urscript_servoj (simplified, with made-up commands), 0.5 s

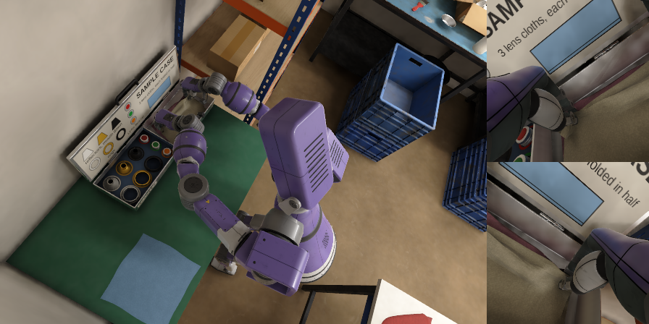R joints 55 40 -16 84 33 -66 13, 608 -365 43, 5 -4 -100, 100 -8 6, 0, tips 15 38 125, 16 53 126, 6 45 63, -10 43 56. L joints 97 -14 -98 50 -151 60 -98, 622 -183 43, 21 -2 -98, -97 8 -21, 0, tips 18 -41 124, 22 -54 127, 5 -49 124, -13 -47 121. Torso joints 441. Base. Camera 285 356 1175, -4 -45 -89, -87 -42 25
right: servoj([0.9614, 0.6928, -0.2794, 1.4647, 0.5708, -1.1571, 0.2332])
right: rq_move(255)
right: set_thumb([0.015, 0.038, 0.125])
right: set_index([0.016, 0.053, 0.126])
right: set_middle([0.006, 0.045, 0.063])
right: set_ring([-0.010, 0.043, 0.056])
left: servoj([1.7010, -0.2508, -1.7095, 0.8640, -2.6394, 1.0470, -1.7132])
left: rq_move(255)
left: set_thumb([0.018, -0.041, 0.124])
left: set_index([0.022, -0.054, 0.127])
left: set_middle([0.005, -0.049, 0.124])
left: set_ring([-0.013, -0.047, 0.121])
set_torso([0.441])
set_base([0.000, 0.000, 0.0000])

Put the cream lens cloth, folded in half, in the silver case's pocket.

right: servoj([0.9750, 0.6831, -0.2867, 1.4381, 0.5701, -1.1527, 0.2240])
right: set_thumb([0.019, 0.070, 0.110])
right: set_index([0.023, 0.022, 0.110])
right: set_ring([-0.011, 0.043, 0.056])
left: servoj([1.6952, -0.2700, -1.7083, 0.8153, -2.6264, 1.0238, -1.7367])
left: set_thumb([0.021, -0.084, 0.097])
left: set_index([0.018, -0.024, 0.111])
left: set_middle([0.005, -0.038, 0.118])
